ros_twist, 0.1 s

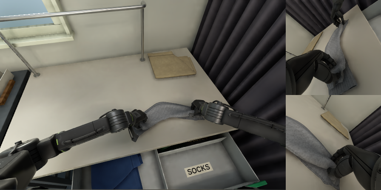R 467 -267 795, 3 -1 -100, 100 -8 4, 21, tips 12 26 104, 17 60 105, 3 59 105, -10 55 102, -23 56 92. L 400 11 795, 3 -2 -100, -74 67 -4, 23, tips 13 -24 104, 18 -60 105, 4 -60 105, -11 -56 102, -24 -57 92. Base. Head 0 53. Camera 127 -1 1392, 60 0 -80, 0 -100 0

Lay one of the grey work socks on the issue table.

right_twist: {linear: {x: 0.016, y: 0.155, z: 0.000}, angular: {x: 0.00, y: 0.01, z: 0.21}}
right_gripper: {position: 0.022}
right_thumb: {thumb_x: 0.000, thumb_y: 0.000, thumb_z: 0.000}
right_index: {index_x: 0.000, index_y: 0.000, index_z: 0.000}
right_middle: {middle_x: 0.000, middle_y: 0.000, middle_z: 0.000}
right_ring: {ring_x: 0.000, ring_y: 0.000, ring_z: 0.000}
right_little: {little_x: 0.000, little_y: 0.000, little_z: 0.000}
left_twist: {linear: {x: -0.049, y: 0.134, z: 0.001}, angular: {x: -0.01, y: 0.00, z: 0.23}}
left_gripper: {position: 0.024}
left_thumb: {thumb_x: 0.000, thumb_y: 0.000, thumb_z: 0.000}
left_index: {index_x: 0.000, index_y: 0.000, index_z: 0.000}
left_middle: {middle_x: 0.000, middle_y: 0.000, middle_z: 0.000}
left_ring: {ring_x: 0.000, ring_y: 0.000, ring_z: 0.000}
left_little: {little_x: 0.000, little_y: 0.000, little_z: 0.000}
cmd_vel: {linear: {x: 0.000, y: 0.000}, angular: {z: 0.00}}
head: {pan: 0.00, tilt: 0.00}
